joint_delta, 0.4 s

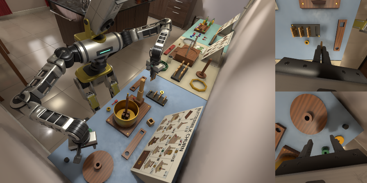R joints 69 60 -64 89 -100 97 51, 473 -365 882, 0 0 -100, -43 -90 0, 58. L joints 126 56 -120 126 -76 84 -27, 348 231 955, 1 8 -100, -100 0 -1, 5. Torso joints 357. Base. Camera 749 -394 1581, -42 52 -74, 68 72 12

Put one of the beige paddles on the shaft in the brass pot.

R500500500500499499500500 L519417574519574507432495 B500500500
